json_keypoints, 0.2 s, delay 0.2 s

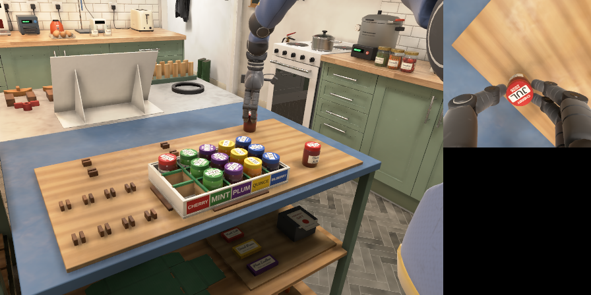R 250 -1070 78, 0 0 -100, 23 97 0, 46, tips 0 -32 176, 15 37 178, -15 37 178. Base. Camera 424 172 525, -5 -90 -43, -100 3 5
{"arm": {"points": [249.3, -1069.9, 198.4, 242.1, -1101.9, 78.3, 257.5, -1037.4, 78.5], "thumb": [0.0, -31.6, 176.2], "index": [15.2, 37.1, 177.6], "middle": [-15.2, 37.2, 178.1]}, "base": [0.0, 0.0, 0.000]}

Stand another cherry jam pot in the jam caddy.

{"arm": {"points": [249.7, -1069.3, 209.6, 244.9, -1091.5, 89.5, 255.6, -1046.7, 89.7], "thumb": [0.0, -13.3, 170.2], "index": [15.2, 22.5, 175.1], "middle": [-15.2, 21.7, 174.5]}}
